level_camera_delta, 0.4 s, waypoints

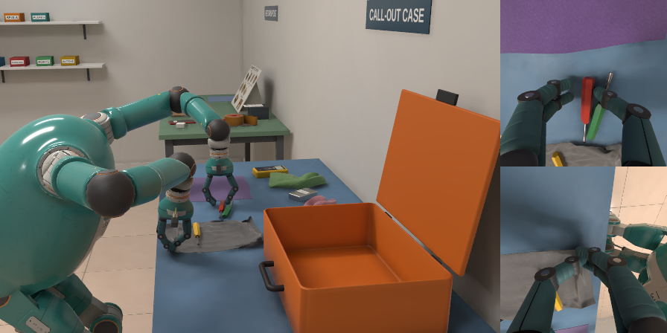R -212 594 1352, -17 97 18, -98 -14 -14, 0, tips 0 -3 145, 12 -4 144, -12 5 147. L -102 596 1712, 0 100 0, 100 0 -2, 29, tips 0 23 145, 12 -22 146, -12 -22 146. Base. Camera 1419, 0 27 96, 100 1 0

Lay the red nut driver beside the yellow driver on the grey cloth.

R500500500500500500501t500524485i500487492m500478488 L500508500t500500500i500499500m500500500
